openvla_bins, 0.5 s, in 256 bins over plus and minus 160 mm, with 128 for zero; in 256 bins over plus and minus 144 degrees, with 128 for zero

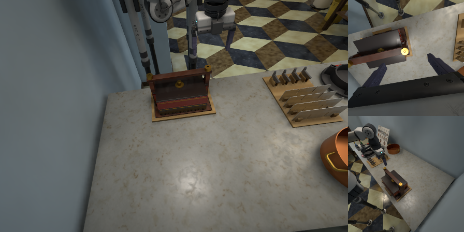R 135 -244 567, 10 55 83, 99 -14 -3, 110. Base. Camera 623, -9 -56 -83

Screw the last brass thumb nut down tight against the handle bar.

done
